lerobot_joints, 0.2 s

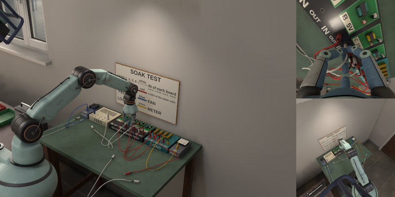R joints 12 48 67 2 56 47, 602 -138 80, 2 -1 -100, 50 -87 2, 1, tips 0 -7 145, 10 5 148, -6 3 146. Torso joints 262. Base. Camera -757 -1201 1131, 74 51 -45, 58 -81 3
{"j1.pos": 12.4, "j2.pos": 47.5, "j3.pos": 66.6, "j4.pos": 1.9, "j5.pos": 56.5, "j6.pos": 46.7, "grip.pos": 1, "thumb_x.pos": 0.0, "thumb_y.pos": -6.8, "thumb_z.pos": 145.3, "index_x.pos": 10.1, "index_y.pos": 5.1, "index_z.pos": 148.1, "middle_x.pos": -6.3, "middle_y.pos": 3.1, "middle_z.pos": 145.8, "t1.pos": 261.7, "forward.pos": 0.0, "left.pos": 0.0, "turn_left.pos": 0.0}

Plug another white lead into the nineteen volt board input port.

{"j1.pos": 12.4, "j2.pos": 48.2, "j3.pos": 66.1, "j4.pos": 1.9, "j5.pos": 56.7, "j6.pos": 46.8, "grip.pos": 0, "thumb_x.pos": 0.0, "thumb_y.pos": -1.2, "thumb_z.pos": 142.6, "index_x.pos": 0.8, "index_y.pos": 0.2, "index_z.pos": 143.8, "middle_x.pos": 2.4, "middle_y.pos": 2.8, "middle_z.pos": 142.5, "t1.pos": 261.4, "forward.pos": 0.0, "left.pos": 0.0, "turn_left.pos": 0.0}
